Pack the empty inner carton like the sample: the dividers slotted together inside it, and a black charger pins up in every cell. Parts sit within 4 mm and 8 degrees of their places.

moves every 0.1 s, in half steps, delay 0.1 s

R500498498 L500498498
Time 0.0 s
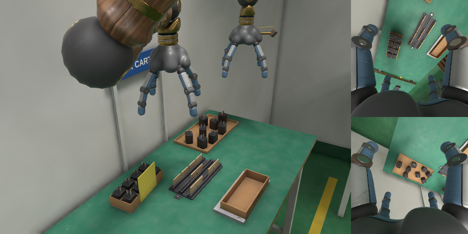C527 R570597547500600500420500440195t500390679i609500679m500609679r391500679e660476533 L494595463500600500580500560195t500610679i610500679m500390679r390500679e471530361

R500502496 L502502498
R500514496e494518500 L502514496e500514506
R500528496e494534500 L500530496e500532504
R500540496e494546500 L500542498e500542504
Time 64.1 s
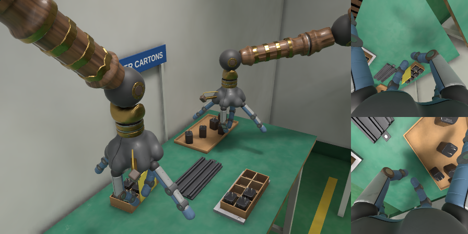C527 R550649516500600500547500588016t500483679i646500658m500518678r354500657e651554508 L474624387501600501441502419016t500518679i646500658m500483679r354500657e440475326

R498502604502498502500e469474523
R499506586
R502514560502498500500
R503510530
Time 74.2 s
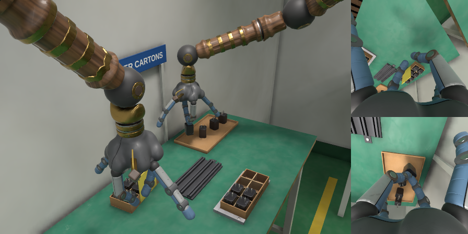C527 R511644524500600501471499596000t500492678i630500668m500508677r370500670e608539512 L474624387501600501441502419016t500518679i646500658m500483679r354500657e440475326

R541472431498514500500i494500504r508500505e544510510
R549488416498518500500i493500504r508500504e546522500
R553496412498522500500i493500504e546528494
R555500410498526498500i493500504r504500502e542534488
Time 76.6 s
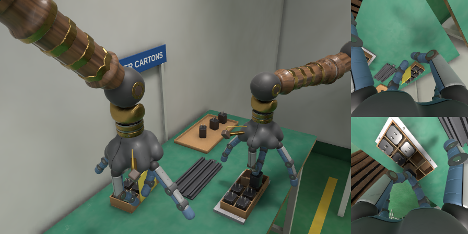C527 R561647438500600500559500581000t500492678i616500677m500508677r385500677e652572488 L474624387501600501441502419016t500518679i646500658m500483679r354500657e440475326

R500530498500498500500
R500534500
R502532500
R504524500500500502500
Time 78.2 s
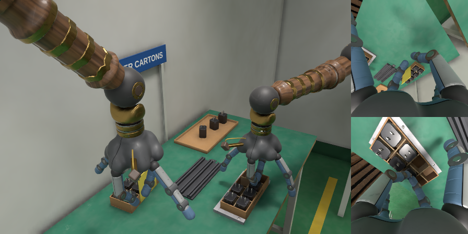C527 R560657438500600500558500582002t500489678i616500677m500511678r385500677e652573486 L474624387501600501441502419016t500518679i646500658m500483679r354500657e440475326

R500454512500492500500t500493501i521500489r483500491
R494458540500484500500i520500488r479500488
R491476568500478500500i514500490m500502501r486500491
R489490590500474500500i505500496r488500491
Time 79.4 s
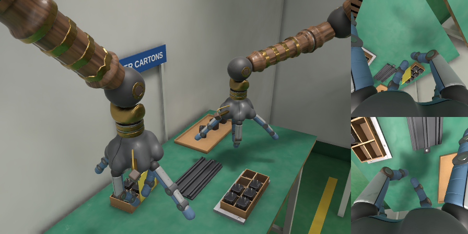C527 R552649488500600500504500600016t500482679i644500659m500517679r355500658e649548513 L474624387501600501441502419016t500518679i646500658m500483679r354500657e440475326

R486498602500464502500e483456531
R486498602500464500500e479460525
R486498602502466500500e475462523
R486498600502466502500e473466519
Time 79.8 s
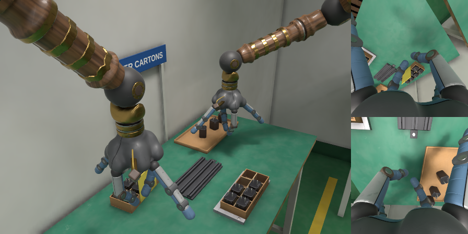C527 R549649510501600500477500597016t500482679i644500659m500517679r355500658e645539519 L474624387501600501441502419016t500518679i646500658m500483679r354500657e440475326

R486498600500466502500e471472515
R486498602500468500500e468476511
R488498600502470500500e462482507
R488498600502472502500e460484504
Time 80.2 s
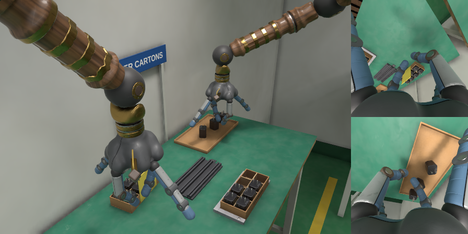C527 R545649533500600499453501588016t500482679i644500659m500517679r355500658e639532523 L474624387501600501441502419016t500518679i646500658m500483679r354500657e440475326

R488502596502474502500
R491508578502476500500
R494512554502478500500
R499510526
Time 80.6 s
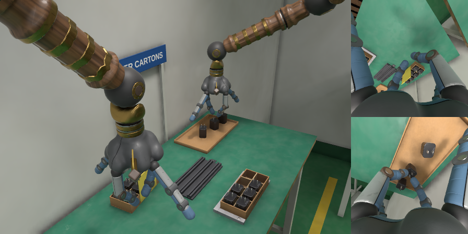C527 R542650552500600499437501578016t500482679i644500659m500517679r355500658e630530523 L474624387501600501441502419016t500518679i646500658m500483679r354500657e440475326

hold
hold
hold
R502514500t500502500i502500498m500497500
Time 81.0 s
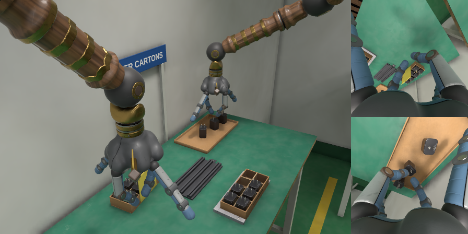C527 R542651554500600500435500576016t500482679i644500659m500517679r355500658e628530523 L474624387501600501441502419016t500518679i646500658m500483679r354500657e440475325

R500528500t500505500m500495500
R502528498
R502516500t500505500m500495500
R502506498t500505500m500495500
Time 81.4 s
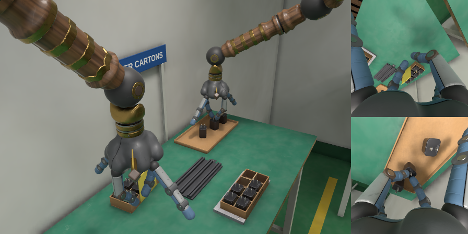C527 R542656554500600500435500576007t500487679i643500660m500513679r355500658e626533521 L474624387501600501441502419016t500518679i646500658m500483679r354500657e440475326

R504500498t500505500m500495500
Rt500505500m500494500
R504494498t500503498m500494497r500500501
R502464500t500508494i499500500m500487491r504500504e504478512
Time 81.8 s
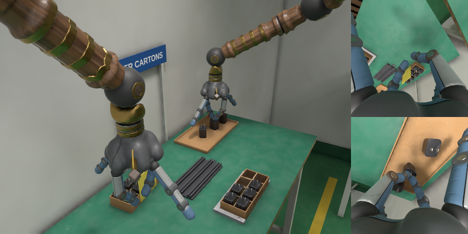C527 R542656554500600500435500576000t500491680i643500660m500510681r354500658e626534520 L475624387501600501441502419016t500518679i646500658m500483679r354500657e440475325

R502432498t500513491i495500504m500480485r508500506e515460525
R504420488500508500500t500514491i493500506m500481486r508500506e523458525
R507432470498518500500i494500505m500481488r508500506e525470519 L504498498
R508454440498524500500i495500503r508500506e528488509
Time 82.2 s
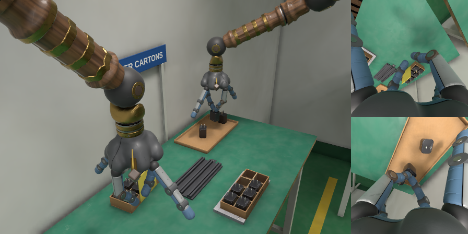C527 R542643552500600501438499578000t500492678i635500667m500507678r362500664e631526525 L474624387501600501441502419016t500518679i646500658m500483679r354500657e440475326

R511476410498528500500i495500503r508500505e528502503
R512492394498532500500r508500505e524512497
R512498390498534500500i502500499r508500505e520520491
R512498390498536500500r508500505e516526489
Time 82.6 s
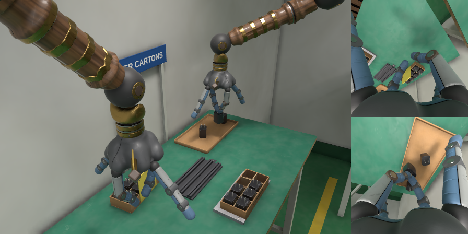C527 R544638533500600501457499590000t500492678i625500674m500508678r371500670e639525526 L475624386501600501441502419016t500518679i646500658m500483679r354500657e440475325

R514500390500536500500r509500505e513530486
R514500390498536500500r508500504e509536482
R512498390498538500500e507540478
R514500390498538500500r504500502e503544476
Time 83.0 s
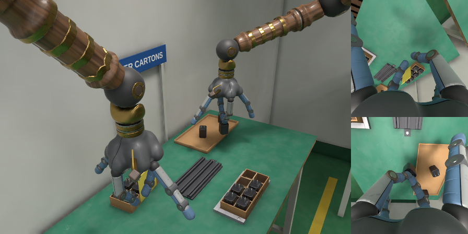C527 R546638508500600500484499599000t500492678i629500671m500508678r381500676e643532523 L474624387501600501441502419016t500518679i646500658m500483679r354500657e440475326

R514500390500538500500e501546472
R514500390500538500500e497548468
R512500390498536500500e495552466
R512500390498536500500e493554462
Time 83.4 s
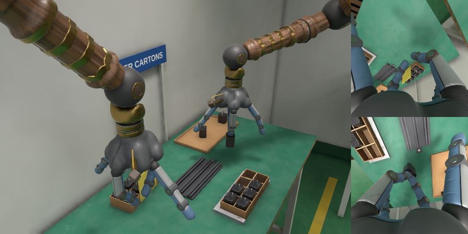C527 R548638484499600501513499599000t500492678i629500671m500508678r384500677e645542517 L475624387501600501441502419016t500518679i646500658m500483679r354500657e440475326

R514498390500536500500e490556456
R514498390500534500500e488556452
R514502392500532500500e486556449
R512508398500532500500e486556445
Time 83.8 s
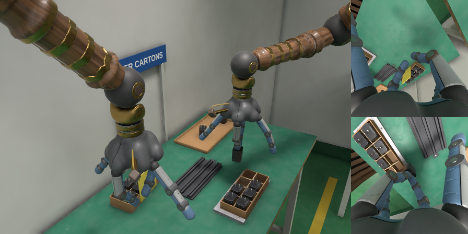C527 R551638460499600500539500592000t500492678i629500671m500508678r384500677e644554508 L475624387501600501441502419016t500518679i646500658m500483679r354500657e440475326

R511518410498530500500
R510534442498522500500e506552440
R507544474500514500500e518548443
R504530492500508500500t500511493m500484490e511530462
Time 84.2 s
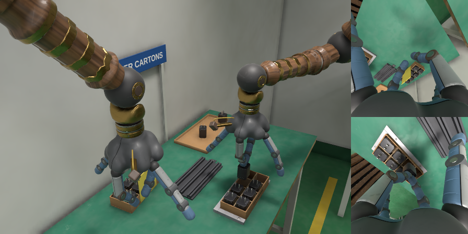C527 R552644444500600500557500582000t500492678i629500671m500508678r384500677e643566495 L474624386501600501441502419016t500518679i646500658m500483679r354500657e440475326

Rt500512493m500483489
Rt500511493m500484490
Rt500507496i499500500m500491494r501500500
R502500500t500505497m500493496
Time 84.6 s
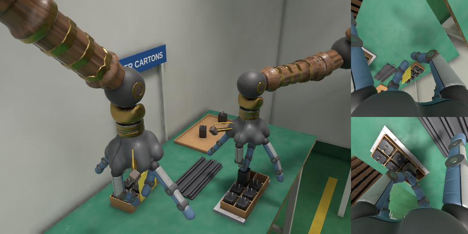C527 R552647444500600500559500581000t500492678i629500671m500508678r384500677e645570491 L475624387501600501441502419016t500518679i646500658m500483679r354500657e440475326

R504514500500498500500i501500499
R504528500
R504534500r499500500
R502532500
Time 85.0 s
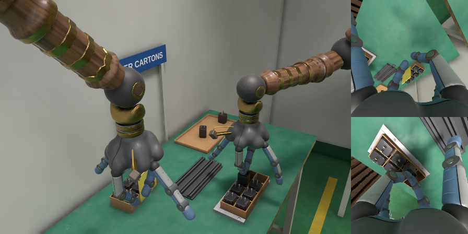C527 R552651444500600500558500581000t500491678i624500674m500509678r385500677e645570490 L475624386501600501441502419016t500518679i646500658m500483679r354500657e440475326

R502524500
R502516498
R504508500
hold
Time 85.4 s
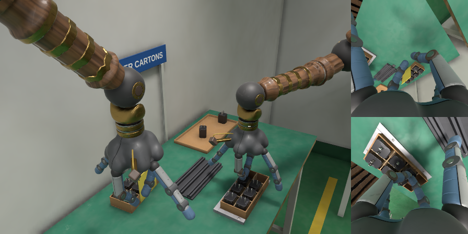C527 R552656444500600500558500581000t500491678i624500674m500509678r384500677e645571489 L474624387501600501441502419016t500518679i646500658m500483679r354500657e440475326

hold
Rm500491495
Rt500504498i504500497m500494497
R502502500t500501499i502500499m500498499
R502504498t500499500i501500500m500501500
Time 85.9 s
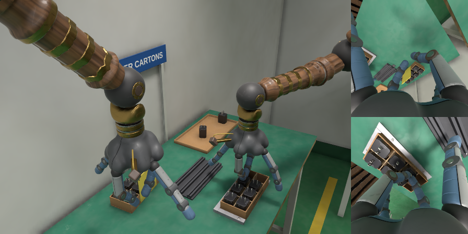C527 R552656444500600500558500581000t500491678i623500675m500509679r384500677e645571489 L475624387501600501441502419016t500518679i646500658m500483679r354500657e440475326

R502504498t500499500m500501500
Rt500498500m500502500
R502500500t500498500i499500500m500503500
R502494500t500493500i507500495m500508500r490500495
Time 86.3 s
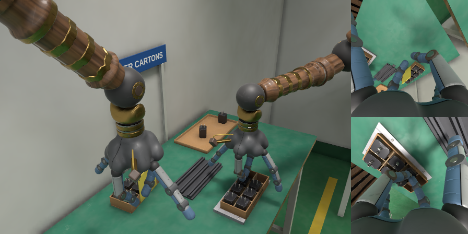C527 R552657444500600500558500581001t500489678i624500674m500510678r384500677e645571488 L475624387501600501441502419016t500518679i646500658m500483679r354500657e440475326

R502474502t500489500i515500490m500512500r483500491e496492512
R500454512500498500500t500493500i516500489m500509500r481500489
R492460540500492500500i513500490m500504501r484500489
R483476569500488500500r487500490
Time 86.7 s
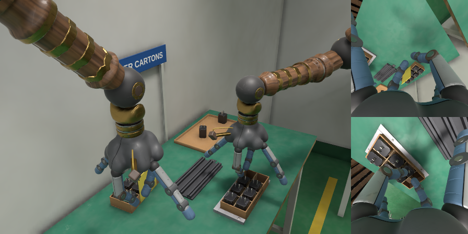C527 R552651446500600500557500582021t500480678i638500665m500520678r367500668e645570491 L474624387501600501441502419016t500518679i646500658m500483679r354500657e440475326

R477490589500484500500r490500492e488464542
R474496597500478500500i505500496e484458547
R474498601500474500500r497500497e484458547
R476498599500472500500i505500496r498500498e482456545
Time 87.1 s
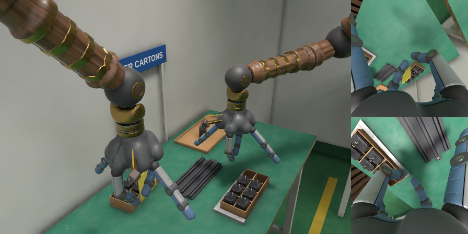C527 R546649466500600500544500590020t500480678i641500662m500520679r356500659e643563499 L474624387501600501441502419016t500518679i646500658m500483679r354500657e440475326

R476498599500470502500i504500496e480454543
R474498599500468502500i503500497e479454539
R476498599500466502500e475456535
R476498601500466502500e471458531
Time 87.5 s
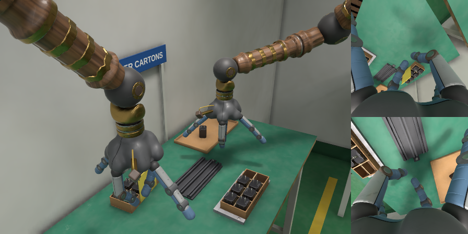C527 R540649488500600500521500598020t500480678i645500658m500520679r354500657e639553509 L475624387501600501441502419016t500518679i646500658m500483679r354500657e440475326

R474500599500466500500e469460527
R474498599502468500500e465464523
R474498599502470502500e465466519
R476498599500472502500e463470515
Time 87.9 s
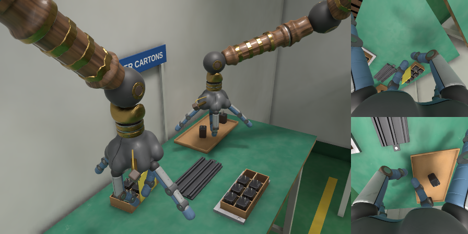C527 R534649510501600500496500600020t500480678i646500658m500520679r354500657e632544515 L474624387501600501441502419016t500518679i646500658m500483679r354500657e440475326

R476498599500476502500e458474508
R476500595502482502500e454480502
R481506577502488500500e456488496
R488514554502492500500e462498493
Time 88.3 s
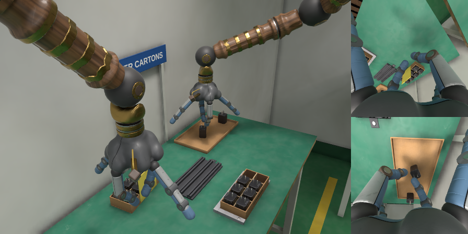C527 R528649532500600499480501598020t500480678i646500658m500520679r354500657e624538517 L474624387501600501441502419016t500518679i646500658m500483679r354500657e440475326

R495510526
hold
hold
hold
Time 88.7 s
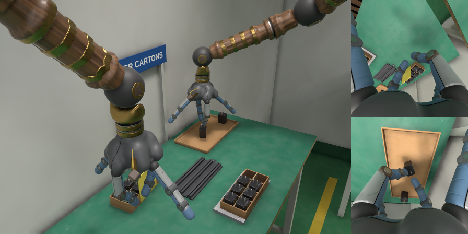C527 R526651537500600500477500597020t500480678i646500658m500520679r354500657e619537517 L474624387501600501441502419016t500518679i646500658m500483679r354500657e440475325

R504500500
R504508500t500504500m500495500
R504522500
R504526498t500504501m500495500
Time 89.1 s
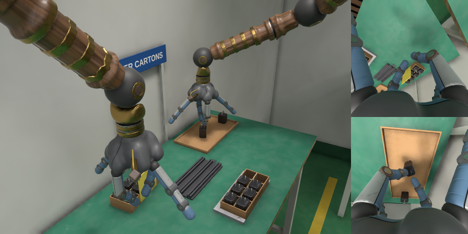C527 R526653537500600500477500597016t500482678i646500658m500518679r354500657e620538516 L475624387501600501441502419016t500518679i646500658m500483679r354500657e440475326

R502520498t500504501m500494500
R502512500500500502500t500505500m500494500
Rt500506500m500494500
Rt500501500
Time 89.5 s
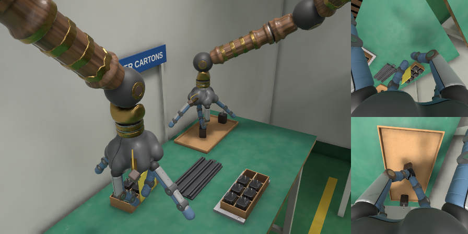C527 R526657537500600500477500597005t500487679i646500658m500512679r354500657e618540514 L474624387501600501441502419016t500518679i646500658m500483679r354500657e440475325

Rt500506496i498500502m501492495r502500502
Rt500511492i492500506m501484489r507500506
Rt500514491m500480486
R502478498i492500506m500483489r508500506
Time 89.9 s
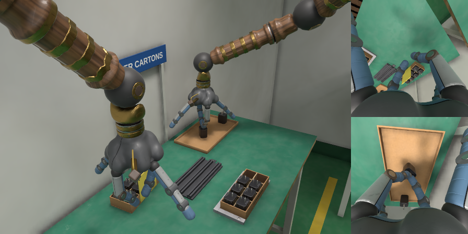C527 R526657537500600500477500597000t500490677i641500662m500507677r358500661e618540514 L474624387501600501441502419016t500518679i646500658m500483679r354500657e440475326

R504442498i492500506r508500506e509472520
R506422494i492500505r508500506e519464527
R511424484500502500500i492500505r508500505e523470523
R521444461498506500500i492500505r508500505e531486517
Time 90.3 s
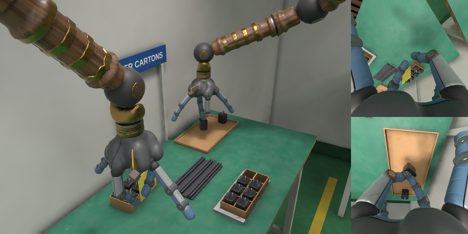C527 R527645536499600501477499597000t500491677i631500668m500507677r367500668e622536518 L475624387501600501441502419016t500518679i646500658m500483679r354500657e440475325

R535466431498512500500i492500505r508500505e542502508
R545486410500518498500i492500504r508500505e546516500
R548494402500524500500i491500504r509500505e544524492
R548500400498528500500i493500504r506500503e543530486
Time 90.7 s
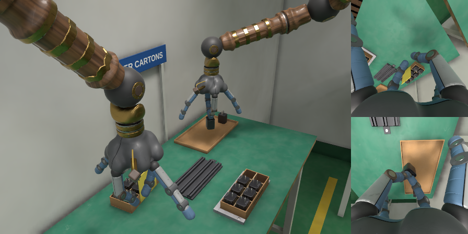C527 R534639520500600501488499599000t500491677i622500674m500507677r377500674e633535521 L475624387501600501441502419016t500518679i646500658m500483679r354500657e440475325

R548500400498530500500e539534481
R548500400498532498500r503500501e537538477
R550500400498534498500e537542473
R550500402498536500500e535544469
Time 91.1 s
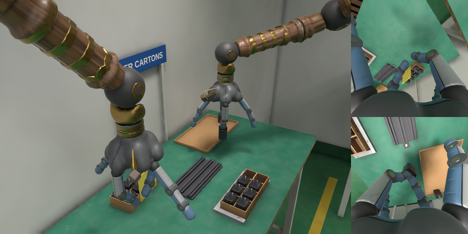C527 R544638498499600501512499599000t500491677i616500677m500507677r383500677e644542517 L475624386501600501441502419016t500518679i646500658m500483679r354500657e440475326

R550500402498536500500e533544465
R548498402498534498500e529544461
R548500400500532498500e526546459
R548500400500530500500e526544459
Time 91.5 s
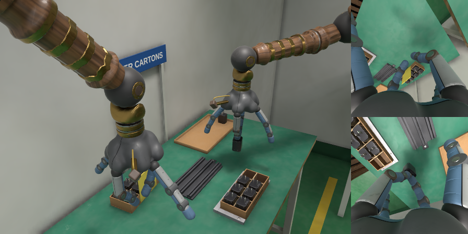C527 R555638477499600500538500592000t500491677i616500677m500507677r384500677e653552509 L475624387501600501441502419016t500518679i646500658m500483679r354500657e440475326

R548500400498526500500e524540459
R546504406498522498500e517536461
R543514414500518498500e513532462
R535526433500512498500
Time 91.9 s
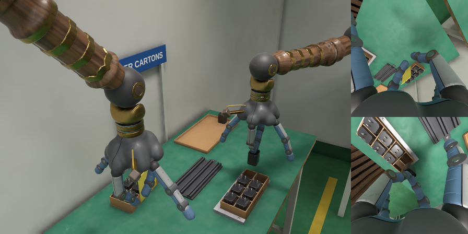C527 R564639455499600500555500583000t500491677i616500677m500507677r384500677e659561500 L475624386501600501441502419016t500518679i646500658m500483679r354500657e440475326

R519540463
R509538486
R504518496
hold
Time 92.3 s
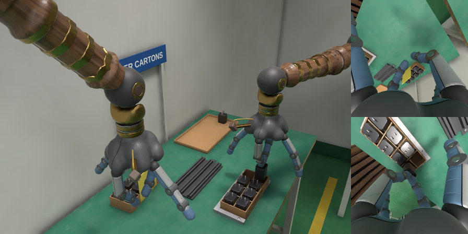C527 R568647448500600500558500581000t500491677i616500677m500507677r384500677e660565495 L475624386501600501441502419016t500518679i646500658m500483679r354500657e440475326

hold
hold
R502516500
R502532500
R502534500
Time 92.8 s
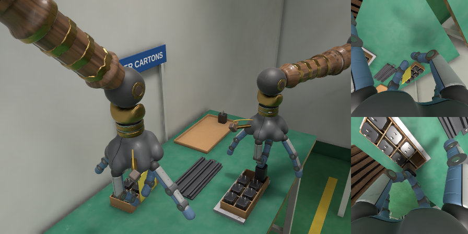C527 R568648448500600500558500581000t500491677i616500677m500507677r384500677e660566494 L475624387501600501441502419016t500518679i646500658m500483679r354500657e440475326

R504530500
R504524500
R504516500e498500502
R502506500e498498504
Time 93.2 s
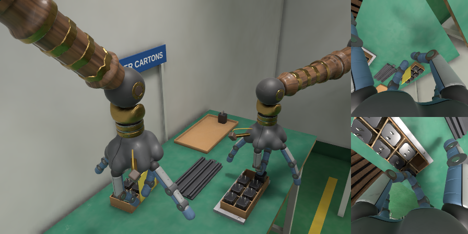C527 R568655448500600500558500581000t500491677i616500677m500507677r384500677e660567493 L474624387501600501441502419016t500518679i646500658m500483679r354500657e440475326

R502502500i499500500m499484489r501500500e498498502
hold
hold
R504500500t500509495m499488492
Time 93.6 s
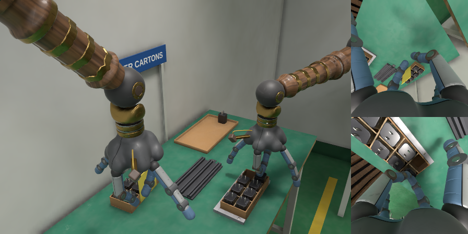C527 R568656448500600500558500581000t500491677i615500677m500507677r385500677e660567493 L475624387501600501441502419016t500518679i646500658m500483679r354500657e440475326

R502504500t500503499m500496498
Rt500499500m500501500
Rm500501500
R504498498t500498499m500501499
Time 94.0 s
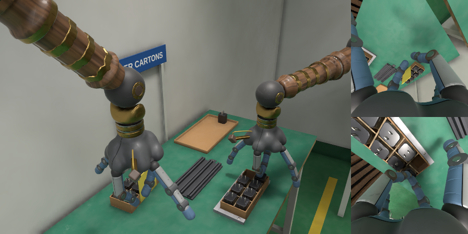C527 R568657448500600500558500581000t500490678i615500677m500508678r385500677e660567493 L475624387501600501441502419016t500518679i646500658m500483679r354500657e440475326

R504492500t500498499m500502499
R502472504500494502500t500494500i506500497m500507500r494500497
R502456512500486502500t500493501i518500490m500509501r485500492
R498460542500478500500t500495502i520500489r483500491
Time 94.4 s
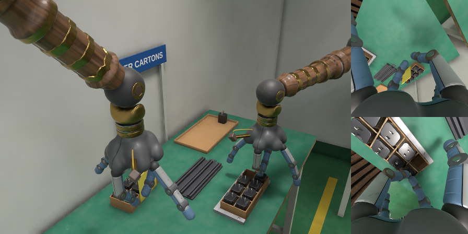C527 R568654449500600500557500582005t500486677i616500677m500511677r384500676e660566494 L474624387501600501441502419016t500518679i646500658m500483679r354500657e440475326

R493476574500470500500t500498501i520500488r480500487e492454554
R490490594498466500500i513500490m500502501r484500489e492444560
R490496602500466500500i510500492r489500492e492442556
R490498606500466500500r493500495e492442552
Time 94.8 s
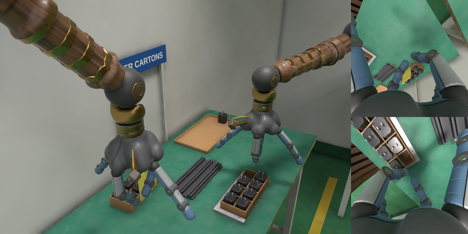C527 R566649462500600500538500593017t500481679i639500663m500518678r361500663e659556505 L475624387501600501441502419016t500518679i646500658m500483679r354500657e440475326

R490500606500466500500i504500497e490442548
R490498604500464500500e488444544
R492498604500464502500r499500499e488446540
R490498606500464502500e487448536
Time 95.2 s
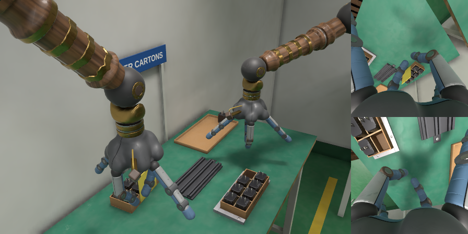C527 R563649486500600500512500599018t500481679i646500658m500519679r356500659e657544515 L474624387501600501441502419016t500518679i646500658m500483679r354500657e440475326

R490498606500464500500e481452531
R490498606500464500500e479456527
R490500604502464502500e479460523
R492500604502464502500e475466519
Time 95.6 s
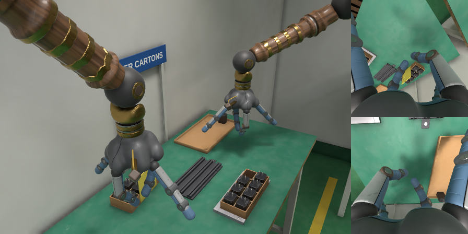C527 R561649509500600499484501599018t500481679i646500658m500519679r356500659e654533523 L475624387501600501441502419016t500518679i646500658m500483679r354500657e440475326

R492498604500464500500e471468517
R492496604500464500500e467474513
R490498604502464502500e468482509
R490500604502464502500e464488505
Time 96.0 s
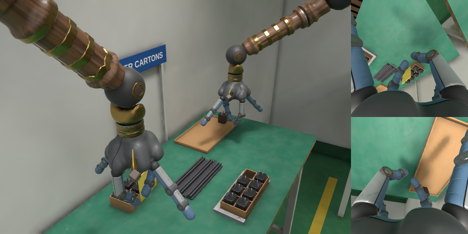C527 R558649532500600499457501590018t500481679i646500658m500519679r356500659e648525526 L475624387501600501441502419016t500518679i646500658m500483679r354500657e440475326

R492498604502464500500e458494502
R490498604502466500500e452498498
R490502600502466500500e446506494
R493508582502466500500e446510490
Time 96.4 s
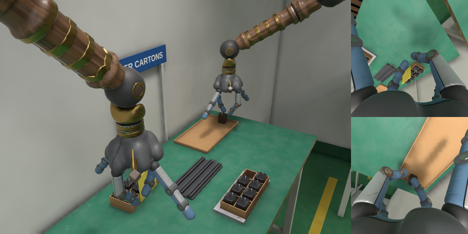C527 R555649556500600499434501575018t500481679i646500658m500519679r356500659e640523527 L475624387501600501441502419016t500518679i646500658m500483679r354500657e440475326

R496514556502470500500
R499510526502482502500
R504504506
hold
